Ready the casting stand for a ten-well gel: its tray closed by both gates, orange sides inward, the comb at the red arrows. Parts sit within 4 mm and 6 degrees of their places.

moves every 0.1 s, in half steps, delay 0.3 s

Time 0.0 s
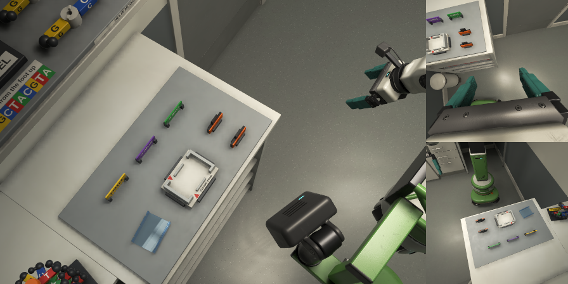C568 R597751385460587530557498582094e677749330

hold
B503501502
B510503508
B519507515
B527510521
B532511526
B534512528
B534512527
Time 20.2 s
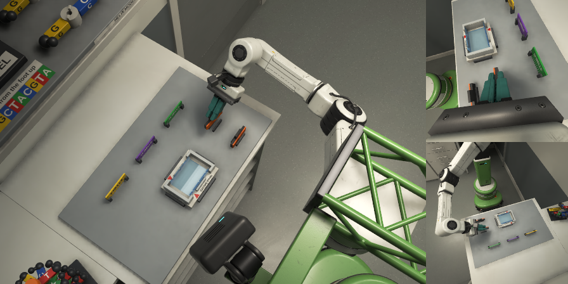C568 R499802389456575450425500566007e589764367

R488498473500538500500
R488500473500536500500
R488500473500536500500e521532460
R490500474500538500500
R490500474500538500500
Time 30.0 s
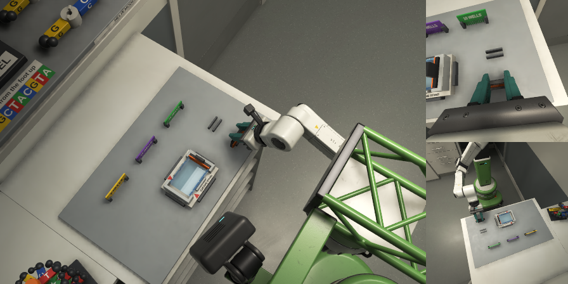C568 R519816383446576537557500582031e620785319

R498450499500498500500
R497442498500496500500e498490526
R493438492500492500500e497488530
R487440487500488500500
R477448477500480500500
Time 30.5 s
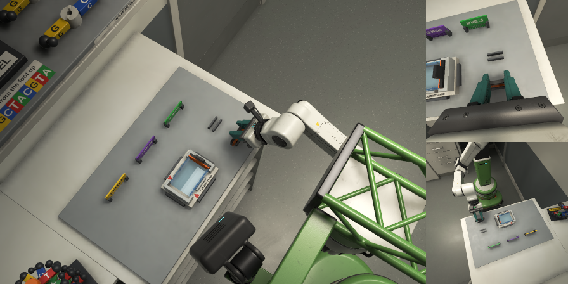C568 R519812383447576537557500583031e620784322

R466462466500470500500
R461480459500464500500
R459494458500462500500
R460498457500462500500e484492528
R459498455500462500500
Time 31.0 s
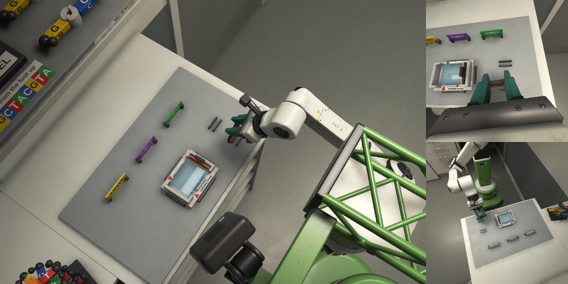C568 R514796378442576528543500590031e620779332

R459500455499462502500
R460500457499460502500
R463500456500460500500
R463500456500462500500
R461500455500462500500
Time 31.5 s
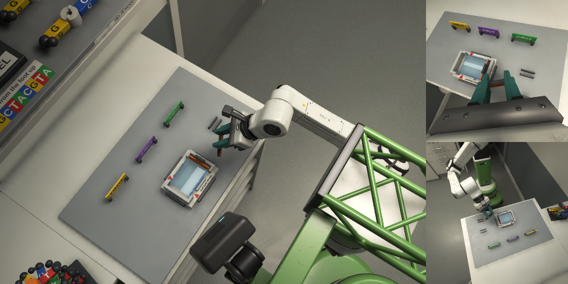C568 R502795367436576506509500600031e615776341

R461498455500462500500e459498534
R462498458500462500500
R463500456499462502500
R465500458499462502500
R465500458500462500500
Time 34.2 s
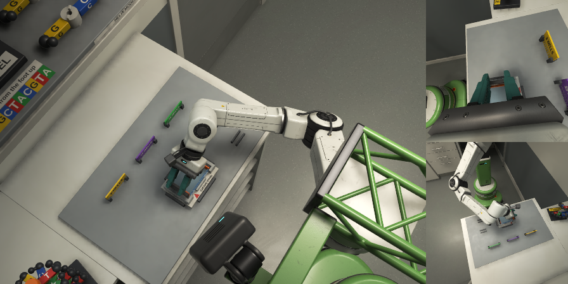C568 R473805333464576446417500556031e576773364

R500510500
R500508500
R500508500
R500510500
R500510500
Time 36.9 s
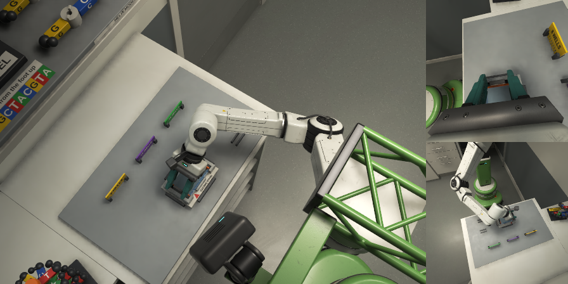C568 R473811333464576446417500556044e577775362

R497464566
R496476590499500502500
R495488605
R495496612497500500500
R495498615
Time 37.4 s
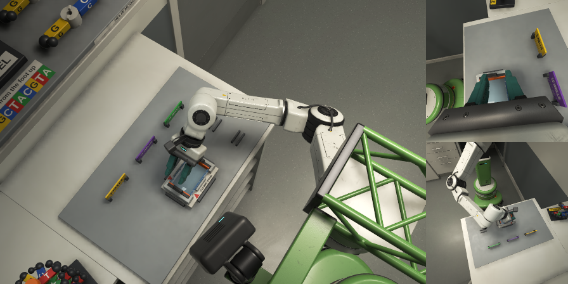C568 R473802341464576446417500556038e576769367

R495500615499500502500
R496500613
R496500613499500502500
R495502615499500502500
R493512611499502502500
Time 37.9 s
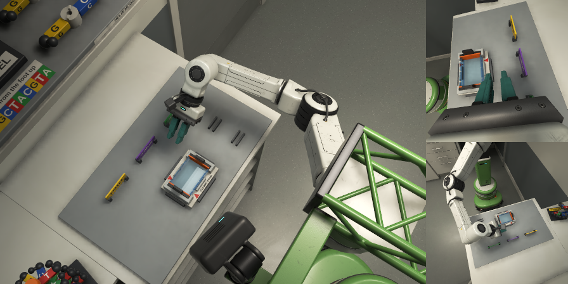C568 R472800374463574444417500556020e570761372

R490530591
R490548565
R492552534
R495544509
R498528499
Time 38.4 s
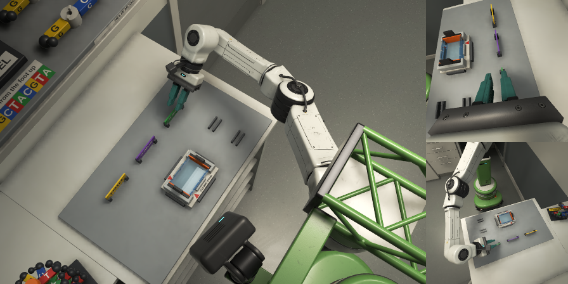C568 R470804401462573443417500556020e553752376

hold
R500500500500500500500
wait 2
R495510494
R493518487
R491524483
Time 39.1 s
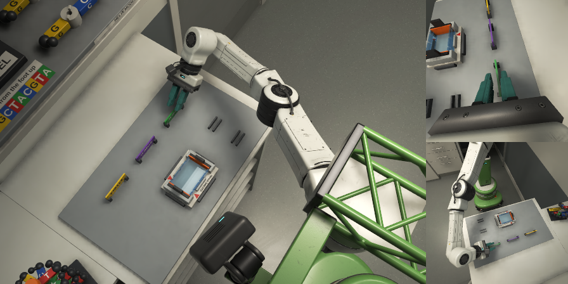C568 R469812403462573443417500556020e543752374

R491522485
R493514490
hold
hold
R500498500500500500480
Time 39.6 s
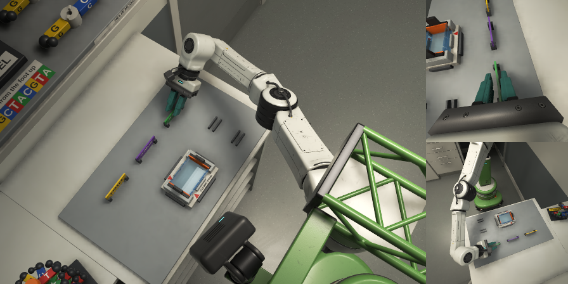C568 R467816401462573443417500556020e542755373

hold
hold
hold
hold
hold
hold
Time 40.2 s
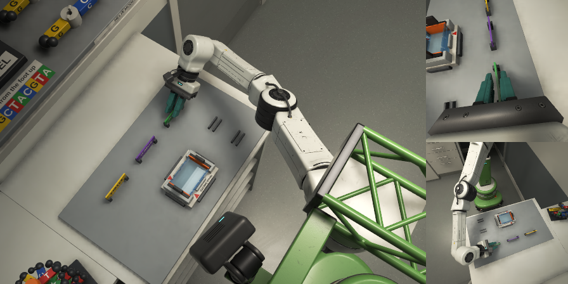C568 R467817400462573443417500556014e542755373

hold
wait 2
R500484500
R501466498
R501450496502502501500
R502444491500506500500
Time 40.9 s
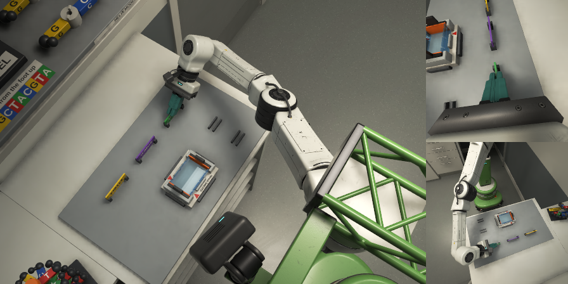C568 R467817400462573443417500556003e542755373

R503446480500516500500
R503454467500524500500
R504472455499532502500
R503488450499536502500
R505496448497538500500
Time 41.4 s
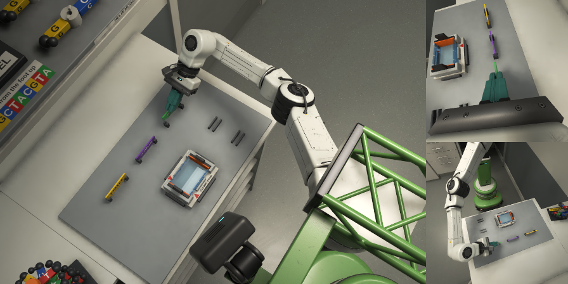C568 R467804397458574448422500563003e553754376

R505496448497538500500
R505498448500538500500e563538468
R505500448500538500500
R506500449500538500500
R508500450500538500500
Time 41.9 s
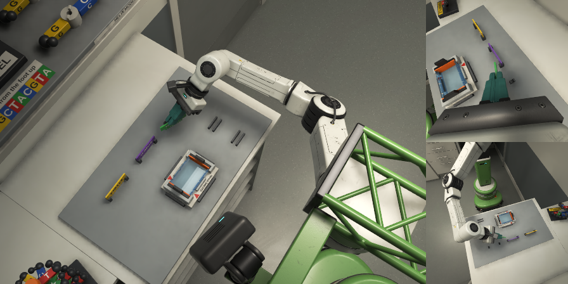C568 R468801384442573464447500585003e575763371

R508498450500538500500
R507500448498538499500
R507500448498538499500
R508500450500538500500e516532469
R509500452500538500500
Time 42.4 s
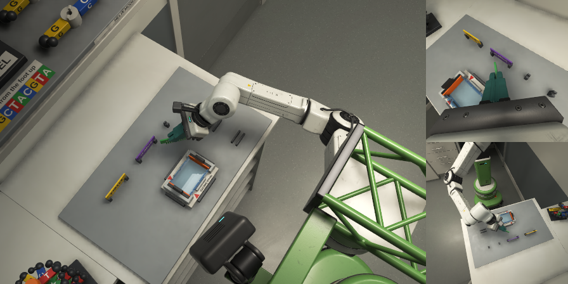C568 R470801372434573485477499597003e588770363

R509500452498540499500
R511498450498540499500
R511500450500538500500
R512500451500538500500
R509502452500540500500
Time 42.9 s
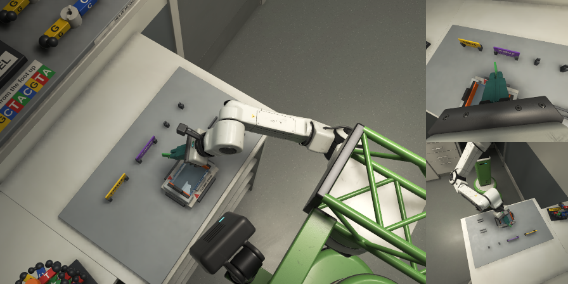C568 R472801357433573510515500599003e592778354

R511504453501538498500
R511510456500534497500e468510496
R510518467498524499500e473452570
R504520485500514500500e472410615
R501512496e478428584
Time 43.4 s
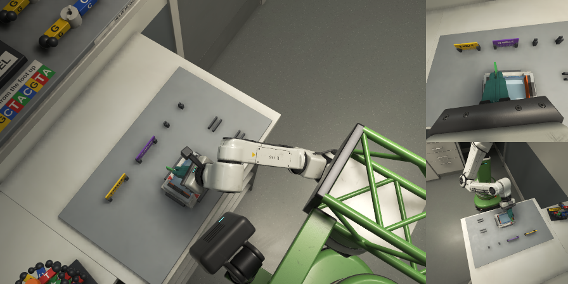C568 R475802344440573533548500588003e586791342

Re490468533
hold
R500500500500500500500
hold
hold
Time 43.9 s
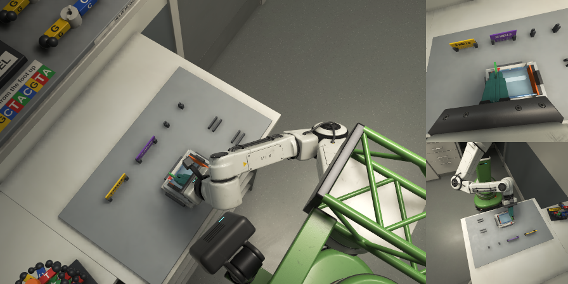C568 R476805341444573538556500583003e581778359

R502504501e495484516
R500508503501500498500e488468531
R500510503e486464532
R500510500e486468527
R500510500e486468527
R500510497e484466528
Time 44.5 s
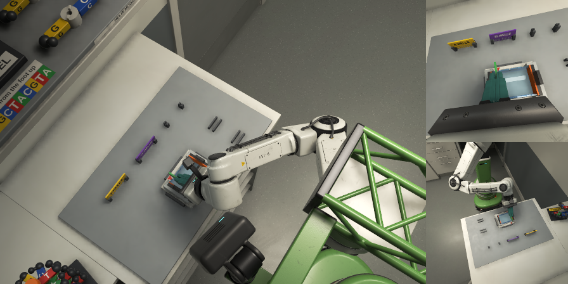C568 R476806342444573539556499583003e580774362

R501510498e482464527
R500510500e480464525
R500512500e478462526
R500510500e473460525
R500510500e470456525
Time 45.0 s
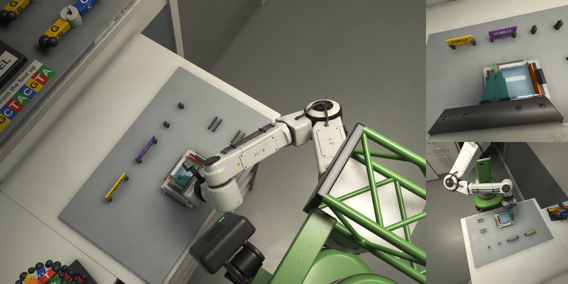C568 R476809341444573539556499583003e576766369

R500510500e470458522
Re479472514
hold
hold
R500500500
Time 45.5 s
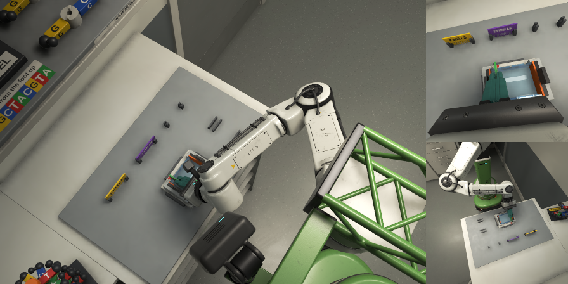C568 R475812341444573539556499583003e569755376

hold
hold
hold
R500500500500500500510
hold
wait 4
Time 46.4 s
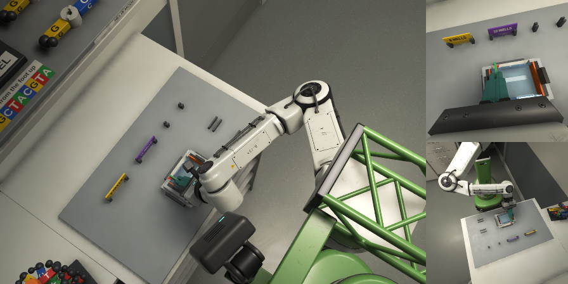C568 R475812341444573539556499583003e568754376

hold
hold
hold
R500488500
R501472498500500500540
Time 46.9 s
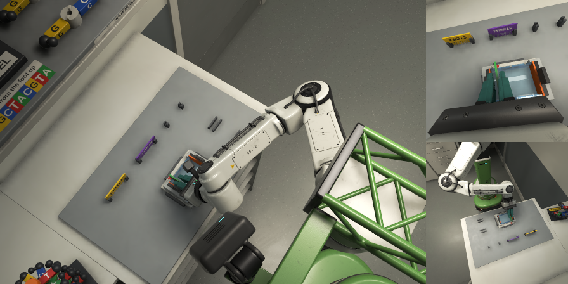C568 R475812341444573539556499583013e568754376

R502450497500500500540
R503434492500500500540
R505422486500500500540e483468512
R509418479500500500540e473466512
R512416471500500500540
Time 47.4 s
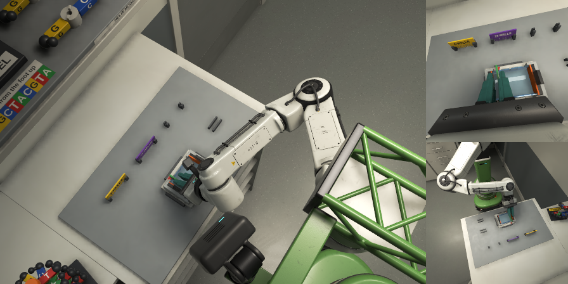C568 R476804341444573539556499583013e567751377

R513422470500500500540
R510446477500500500540e461456511
R504470488502500501540e456426514
R500484493502500501540e443376519
R502486494500500500539e430340506
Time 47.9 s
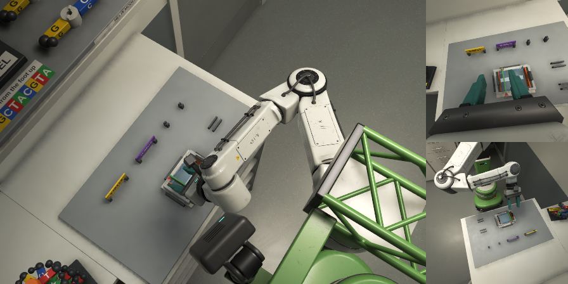C568 R478784335444573538556499583053e561744380

Re446372498
hold
R500498500
hold
hold
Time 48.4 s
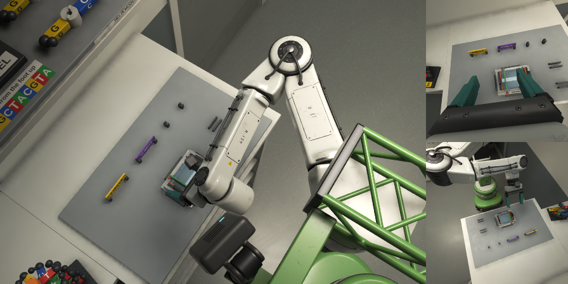C568 R479780333443573539556499583087e546714383

hold
hold
hold
hold
hold
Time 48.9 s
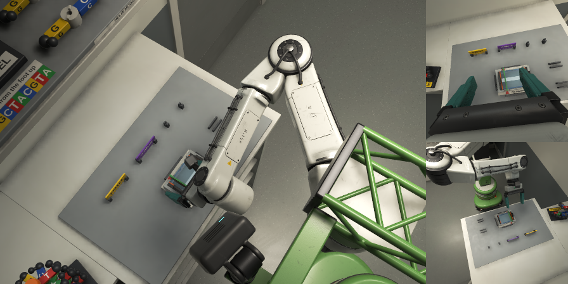C568 R479780333444573539556499583094e546713382

hold
hold
hold
hold
hold
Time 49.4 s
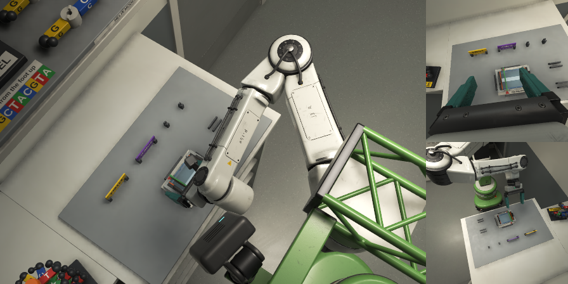C568 R479780333444573539556499583094e546713383

done
